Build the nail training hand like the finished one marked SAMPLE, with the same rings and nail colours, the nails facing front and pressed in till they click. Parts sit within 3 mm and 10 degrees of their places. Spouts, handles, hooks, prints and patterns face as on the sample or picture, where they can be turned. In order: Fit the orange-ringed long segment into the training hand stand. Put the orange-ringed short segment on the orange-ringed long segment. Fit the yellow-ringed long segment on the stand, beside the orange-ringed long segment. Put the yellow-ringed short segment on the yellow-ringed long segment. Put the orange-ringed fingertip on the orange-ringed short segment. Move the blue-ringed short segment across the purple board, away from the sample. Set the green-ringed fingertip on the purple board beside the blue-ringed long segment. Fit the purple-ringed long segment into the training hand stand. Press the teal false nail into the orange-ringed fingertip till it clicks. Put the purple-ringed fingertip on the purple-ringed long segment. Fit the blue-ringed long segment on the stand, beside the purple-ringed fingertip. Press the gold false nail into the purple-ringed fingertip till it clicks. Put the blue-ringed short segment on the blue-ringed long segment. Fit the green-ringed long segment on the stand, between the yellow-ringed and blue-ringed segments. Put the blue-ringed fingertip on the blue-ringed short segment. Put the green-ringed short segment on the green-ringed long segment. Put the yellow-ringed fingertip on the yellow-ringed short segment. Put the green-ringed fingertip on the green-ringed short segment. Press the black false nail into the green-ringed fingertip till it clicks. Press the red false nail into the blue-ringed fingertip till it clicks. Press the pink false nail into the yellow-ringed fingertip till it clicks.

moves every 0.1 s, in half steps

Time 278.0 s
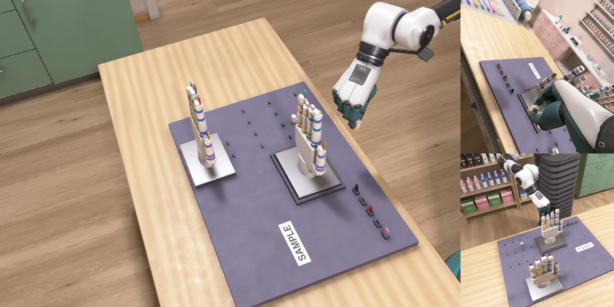C549 R551697436500600500438500422003t515534624i516560625m507545563r490542556l478541551e636654492

hold
hold
hold
hold
R500494500
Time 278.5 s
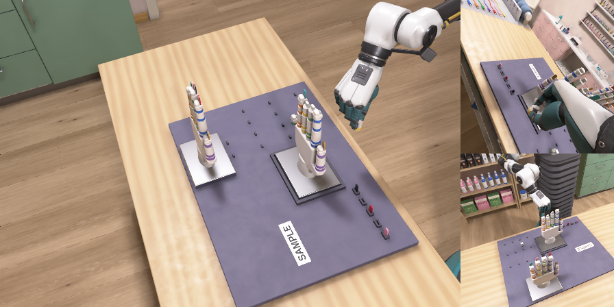C549 R551697435500600500438500422003t515534624i516560625m507545563r490542556l478541551e636654492

R494474497500506500500
R488452496500512502500
R475438494500522502500
R461434493500532502500
R449436491502536502500
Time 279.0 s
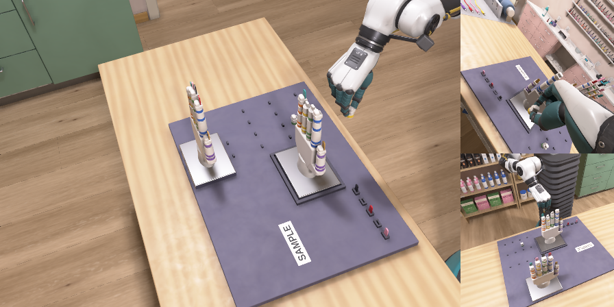C549 R544684434498600500424499435003t515534624i516560625m507545563r490542556l478541551e632654489

R443442492502538502500
R439446492502538502500
R437448491502538502500
R439452492502536502500
R443458492502532502500
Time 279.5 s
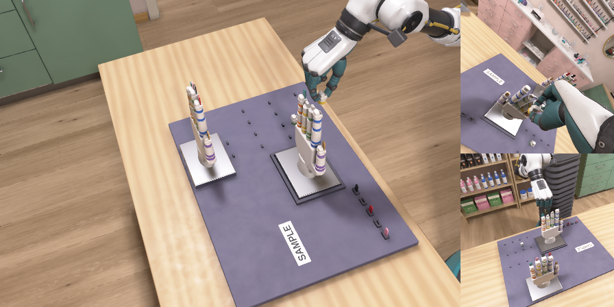C549 R528671433497600501407498463003t515534624i516560625m507545563r490542556l478541551e620661465

R454474494504522503500
R466488495504510503500
R484498498502504502500
hold
hold
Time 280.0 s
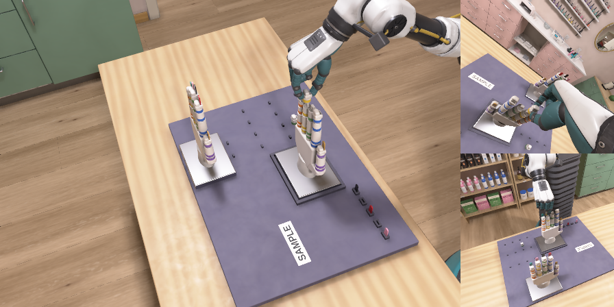C549 R522669432497600502405497470003t515534624i516560625m507545563r490542556l478541551e614660454

hold
hold
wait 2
R504494501
hold
hold
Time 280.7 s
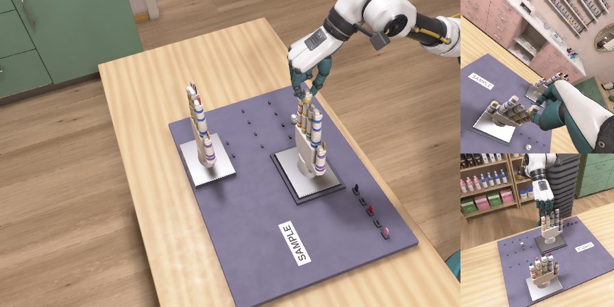C549 R522669432496600502405497470003t515534624i516560625m507545563r490542556l478541551e614660455

hold
hold
R502498498498498498500
R502502498494498497500
R502504500
R504506501
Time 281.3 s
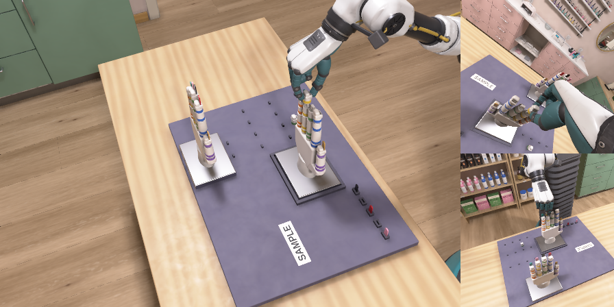C549 R522670432498600500405498469003t515534624i516560625m507545563r490542556l478541551e614660456

R504506499
R506506499
R506508499
R504512499
R504512499500500500500
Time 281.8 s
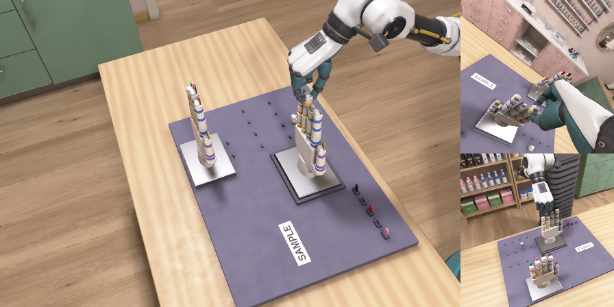C549 R522672432497600500405497469003t515535624i516560625m507545563r490542556l478541551e615661456

R504512499
R504514499500500500500
R504514499
R504516499
R502496498500500500500
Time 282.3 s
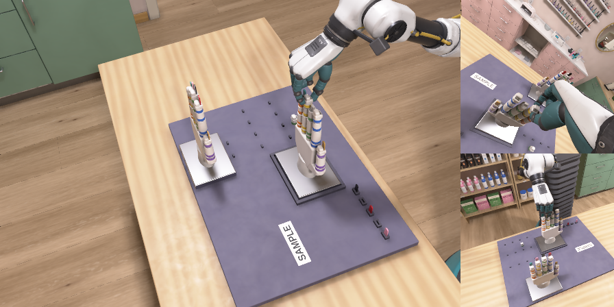C549 R522673432496600499405496469003t515535624i516560625m507545563r490542556l478541551e616662457

hold
R500498500
hold
hold
hold
Rt502513496i503486495
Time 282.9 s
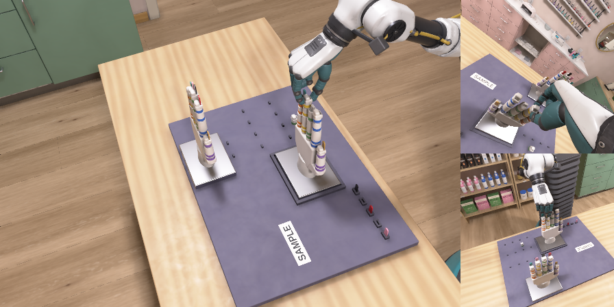C549 R522673432496600499405496469003t515535624i515560625m507545563r490542556l478541551e616662457

R504498499500500498500t501504499i501496499
Rt500499500i500501500
Rt500497500i499503500
Rt500494500i499505500m500500501r500500501
Rt500492500i499507500m500500502r500498503l500499504
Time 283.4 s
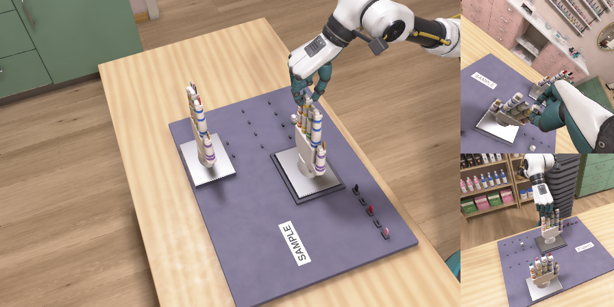C549 R522674432498600500405497469010t515530624i515565626m507545563r490542557l478541551e616661456

Rt500494500i500504500m500499507r500498506l500499503
Rt500497500m500499504r500499504l501498506
Rm500499507r500500503
Rm500500505r500500502l501499504
R502490500m499500505r500500502
